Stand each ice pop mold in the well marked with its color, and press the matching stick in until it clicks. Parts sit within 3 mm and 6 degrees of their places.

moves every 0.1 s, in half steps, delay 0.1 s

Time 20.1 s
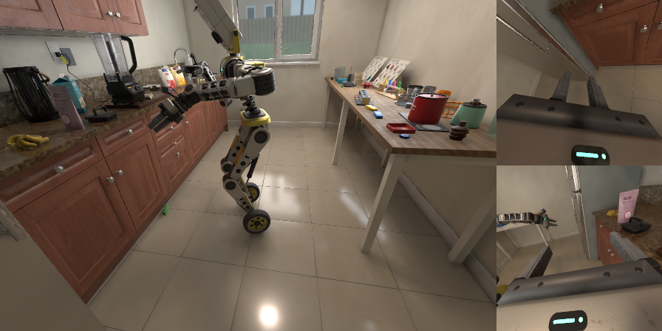C530 R392533611467507406406495533110e447591664 L395569446423553465508562578032e507529448

B525500500
B515500500
hold
hold
hold
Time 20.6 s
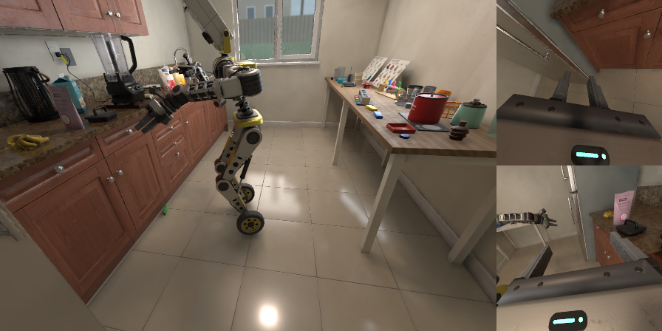C530 R385532609467507406406495533110e440591663 L388568445423553465508562578032e500529447

hold
hold
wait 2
R500504500 L500504500
R500510500e500510500 L500512500e500510500
R500518500e498520502 L500518500e500520500
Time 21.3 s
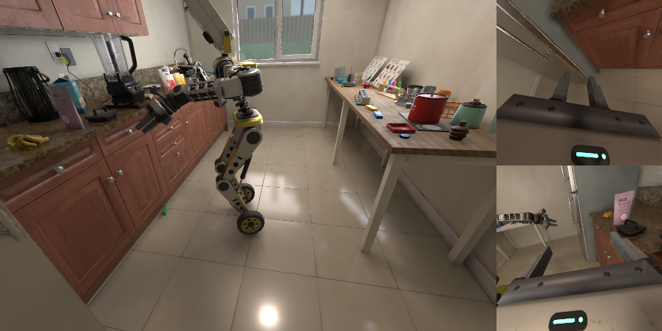C530 R385533609467507406406495533110e440592662 L388569445423553465508563578032e500530447

R500524500e496526503 L500524500e500528500
R500530500e498532500 L500530500e500532500
R500538500e500538500 L500538500e500538500
R500544500e502542500 L500544500e500542500
R500548500e506546497 L500548500e498542500
